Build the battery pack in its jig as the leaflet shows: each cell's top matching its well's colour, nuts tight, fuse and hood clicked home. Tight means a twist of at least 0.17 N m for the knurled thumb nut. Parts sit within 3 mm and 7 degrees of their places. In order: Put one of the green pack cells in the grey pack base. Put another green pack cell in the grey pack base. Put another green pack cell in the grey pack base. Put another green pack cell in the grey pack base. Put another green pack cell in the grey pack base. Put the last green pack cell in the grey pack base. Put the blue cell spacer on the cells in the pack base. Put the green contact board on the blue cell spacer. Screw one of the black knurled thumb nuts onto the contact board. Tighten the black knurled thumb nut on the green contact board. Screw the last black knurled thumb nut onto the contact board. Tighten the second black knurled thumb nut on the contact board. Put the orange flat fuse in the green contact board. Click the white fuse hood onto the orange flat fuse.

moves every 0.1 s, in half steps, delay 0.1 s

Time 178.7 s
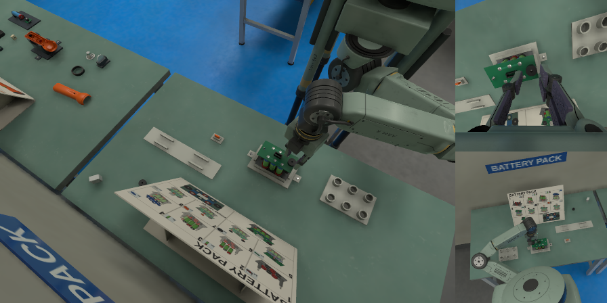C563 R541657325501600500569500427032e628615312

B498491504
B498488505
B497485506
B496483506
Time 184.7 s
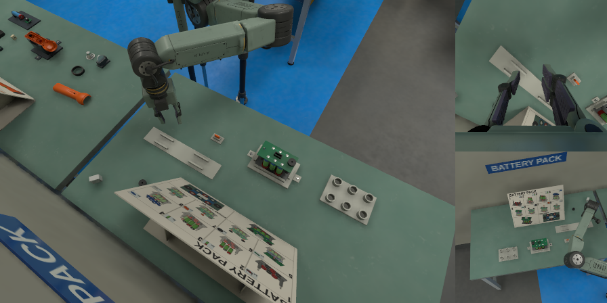C563 R445663362500600501596500528042e527611404

R453524399497432501500
R453524399497432501500
R452524401497432501500
R450522400497432501500
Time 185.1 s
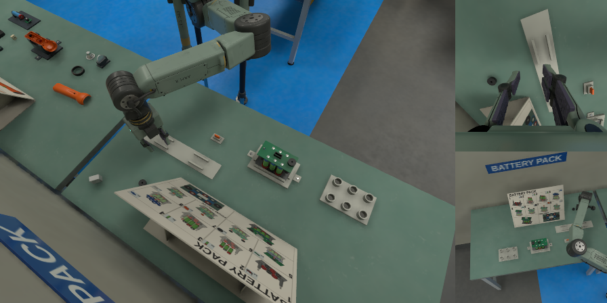C563 R436668341500600501572499569042e512611394

R452524401497432501500
R456522409497436501500
R462518425497448501500
R469514442497460501500
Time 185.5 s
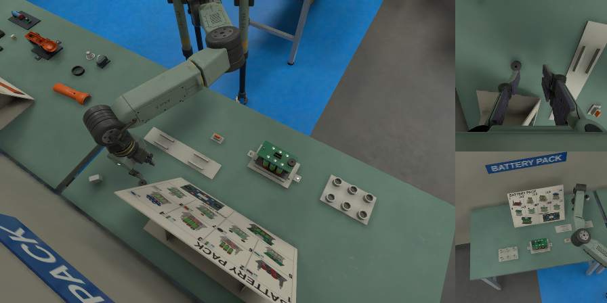C563 R426672322500600501534499594042e493615386

R483510469497478501500
R495504489
R499500497497498501500
hold
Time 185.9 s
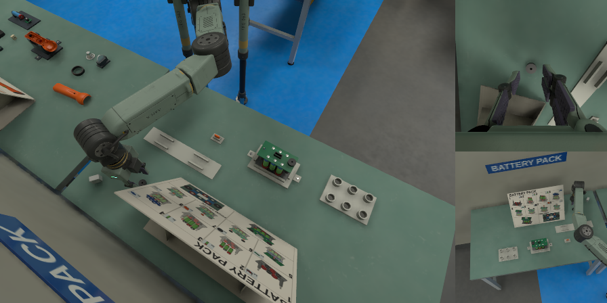C563 R424674316500600500521500598042e484617383

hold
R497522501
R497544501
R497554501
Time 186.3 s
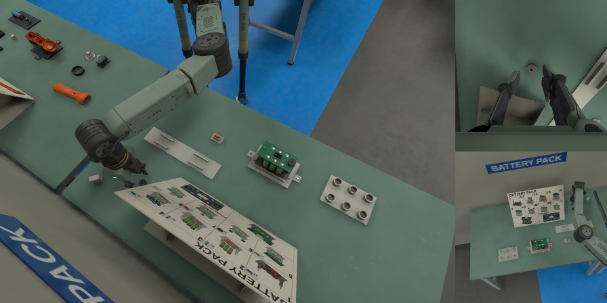C563 R423676316500600499520501598042e485618383

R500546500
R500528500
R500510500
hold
